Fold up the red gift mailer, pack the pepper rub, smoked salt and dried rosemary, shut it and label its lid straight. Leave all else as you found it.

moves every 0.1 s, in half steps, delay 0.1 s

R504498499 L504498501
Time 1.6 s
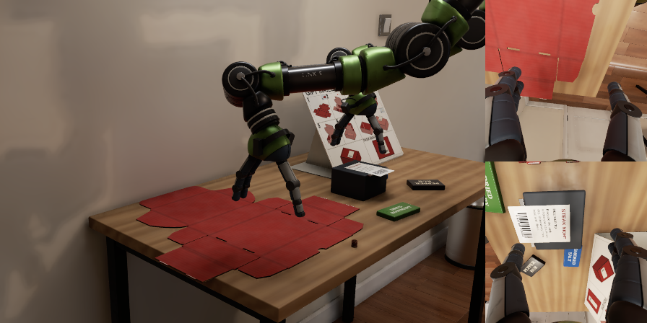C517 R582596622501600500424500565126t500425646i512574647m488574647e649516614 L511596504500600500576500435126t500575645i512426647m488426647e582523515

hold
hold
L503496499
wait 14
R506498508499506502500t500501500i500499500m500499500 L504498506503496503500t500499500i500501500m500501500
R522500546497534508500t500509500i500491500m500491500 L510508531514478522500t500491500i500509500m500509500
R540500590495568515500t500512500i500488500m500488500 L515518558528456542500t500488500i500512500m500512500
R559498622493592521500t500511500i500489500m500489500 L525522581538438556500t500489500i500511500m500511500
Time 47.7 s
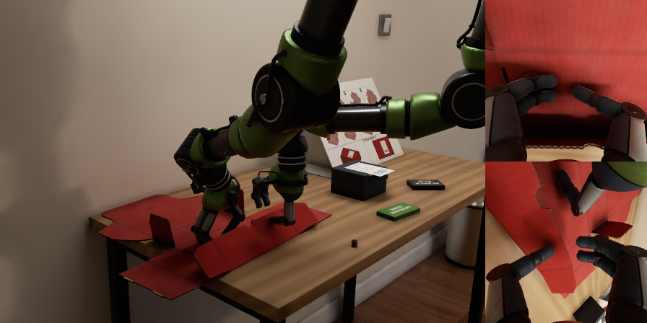C517 R513616537465584541451446568032t500473635i512522631m488522631e603544498 L486630528496600503571501571020t500517625i512480629m488481628e516536449

R533504465443454499500t500498500
R534514463445454500500t500502498
R535520461449458501500t500504497
R528518469464472500500t500505496
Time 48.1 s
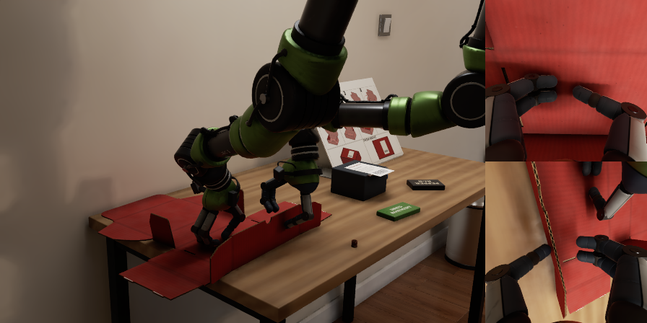C517 R519617531459591505433467567035t500470635i512522631m488522631e604544500 L486630528495600503571501571020t500517625i512480629m488481628e516536450

Rt500505495
R504504495492494499500t500504496
hold
hold
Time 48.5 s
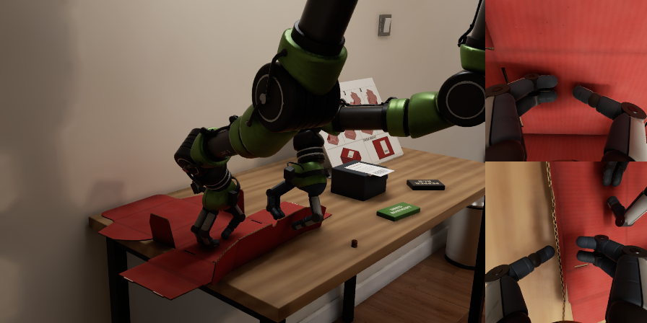C517 R522618527459591490427475564029t500476630i512522631m488522631e603544501 L486630528495600503571501571020t500517625i512480629m488481628e516536449

hold
R499502504502500501500t500505500i500495500m500495500 L497520497
R501502504503498503500
R500500506503496503500t500505500i500495500m500495500 L497518497
R500500506503496503500t500505500i500495500m500495500 L497510497500500500500
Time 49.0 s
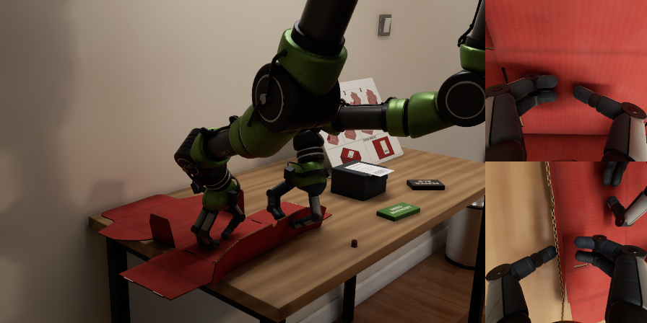C517 R522618527459591490427474563022t500480630i512519631m488519631e603544501 L486630528495600503571501571020t500517625i512480629m488481628e516536449

Rt500505500i500495500m500495500 L505470498507500498500
Rt500500499i500495500m500495500 L513426492515498495500
Rt500498500i500495500m500495500 L518390462522498491500
Ri500495500m500495500 L518376424527498488500t500502501m500499501
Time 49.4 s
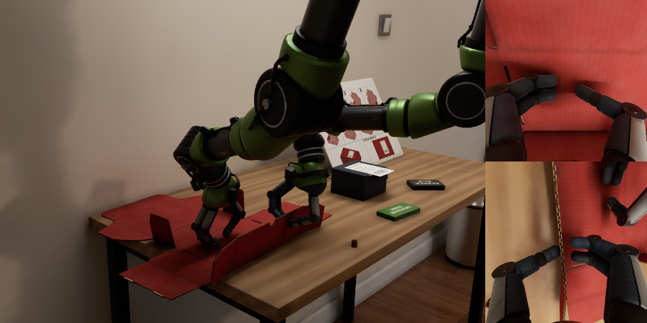C517 R522619529458590491426472562012t500484630i512513631m488513631e604544501 L486627529497600506570498571025t500521629i512479630m488479630e518538445

Rt500499500i500495500m500495500 L518388383528498487500i500499500
Ri500494500m500494500 L518404364528498487500t500501500
Rt500503499i500498499m500498499 L535438358528498487500
Rt500510495i500495496m500495496 L553470362528498487500
